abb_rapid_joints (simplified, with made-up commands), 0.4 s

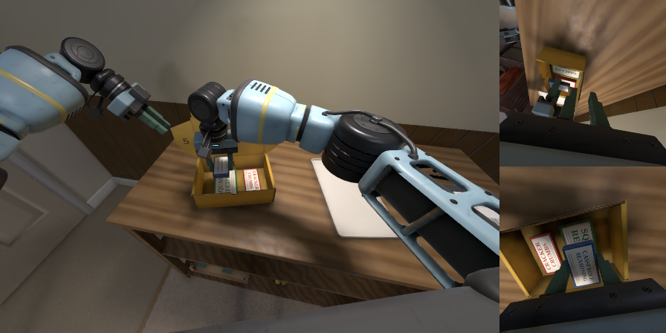R joints 116 0 -85 63 85 -93 63, 570 36 106, 2 -1 -100, 2 100 0, 49. L joints 118 28 -75 47 114 -92 -68, 659 196 204, -5 -57 -82, 100 -3 -5, 23. Torso joints 395. Base. Head -7 46. Camera 198 -9 480, 69 -8 -72, -12 -99 0
T_ROB_R: MoveAbsJ [115.9,-0.1,-85.4,62.6,85.3,-93.1,63.4], v10, fine, tool0;
T_ROB_R: g_MoveTo 48.6;
T_ROB_L: MoveAbsJ [118.5,27.5,-74.9,46.5,113.7,-92.5,-68.2], v10, fine, tool0;
T_ROB_L: g_MoveTo 22.7;
Set_torso [395.2];
Set_base [0.0,0.0,0.0];
Set_head [-6.8,45.8];

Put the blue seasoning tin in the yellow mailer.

T_ROB_R: MoveAbsJ [113.1,-0.2,-86.4,62.3,83.3,-90.9,63.1], v80, fine, tool0;
T_ROB_R: g_MoveTo 47.3;
T_ROB_L: MoveAbsJ [118.5,27.5,-74.9,46.4,113.7,-92.5,-68.3], v10, fine, tool0;
